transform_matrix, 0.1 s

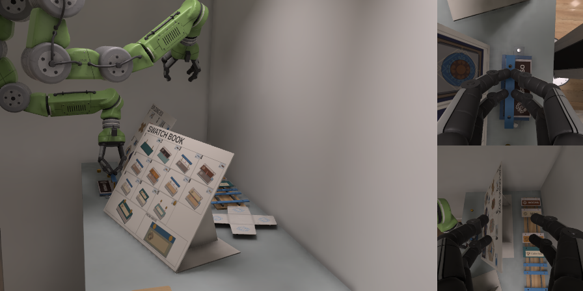R 541 -60 409, 22 60 -77, 94 -34 0, 62, tips 18 -39 147, 18 39 147, -18 38 147, -18 -39 147. L 321 0 70, -13 -38 -92, -95 32 0, 0, tips 18 7 146, 18 -6 146, -18 -10 147, -18 9 147. Base. Camera -269 -1298 496, 62 76 -22, 78 -62 6
right matrix: 0.265 0.939 0.217 0.541 0.725 -0.343 0.597 -0.060 0.635 -0.001 -0.772 0.409; gripper: 0.062; thumb: 0.018 -0.039 0.147; index: 0.018 0.039 0.147; middle: -0.018 0.038 0.147; ring: -0.018 -0.039 0.147
left matrix: -0.295 -0.947 -0.130 0.321 -0.868 0.322 -0.379 0.000 0.401 0.002 -0.916 0.070; gripper: 0.000; thumb: 0.018 0.007 0.146; index: 0.018 -0.006 0.146; middle: -0.018 -0.010 0.147; ring: -0.018 0.009 0.147
base: 0.000 0.000 0.000

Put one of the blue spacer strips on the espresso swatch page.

right matrix: 0.265 0.939 0.217 0.542 0.725 -0.343 0.598 -0.061 0.636 -0.001 -0.772 0.409; thumb: 0.018 -0.039 0.146; middle: -0.018 0.039 0.147
left matrix: -0.293 -0.947 -0.130 0.322 -0.871 0.321 -0.373 -0.002 0.395 0.004 -0.919 0.062; thumb: 0.018 0.005 0.145; index: 0.018 -0.003 0.145; middle: -0.018 -0.004 0.144; ring: -0.018 0.004 0.144
